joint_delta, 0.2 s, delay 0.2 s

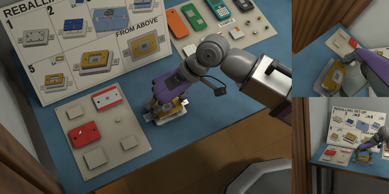R joints -17 93 68 31 -73 -62, 592 265 34, 1 -2 -100, 26 96 -2, 72, tips 15 2 122, 24 89 123, 6 89 123, -8 29 64, -17 31 57. Torso joints 530. Base. Camera 360 587 931, 29 -30 -91, -65 -76 4

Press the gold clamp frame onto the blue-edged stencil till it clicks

R500499501501501499497t500499500i500501500m500500501r499500500l500500501 B500500500
